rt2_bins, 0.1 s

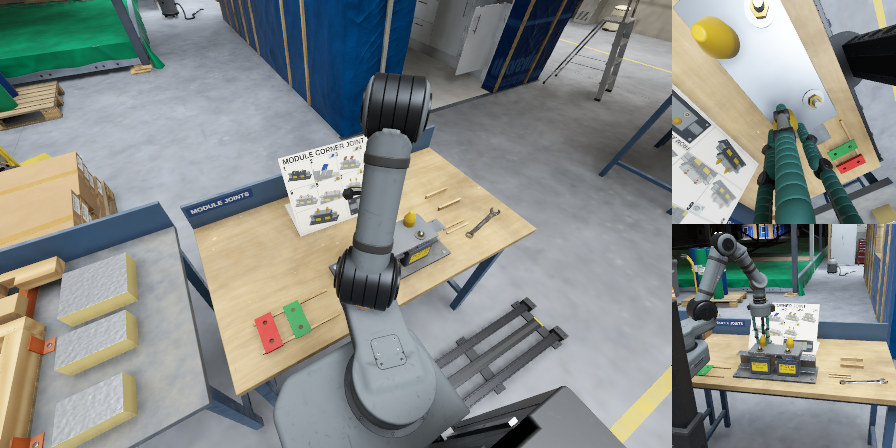R 430 -232 968, 0 -1 -100, -99 -14 0, 39. Base. Camera 9 132 1637, 58 -31 -76, -47 -88 0

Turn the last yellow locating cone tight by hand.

0 128 128 128 129 128 86 196 128 128 128
